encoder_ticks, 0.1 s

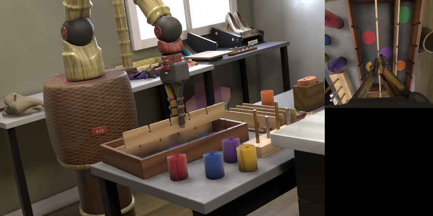R joints -20 21 43 74 0 43 -89, 609 209 110, 0 0 -100, -95 -32 0, 3. Torso joints 283. Camera 2051 -202 498, -95 24 -23, 27 95 -14
1822,2286,2532,2886,2047,2535,1039,3,283

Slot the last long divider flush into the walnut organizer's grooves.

1823,2290,2533,2884,2046,2532,1034,0,283
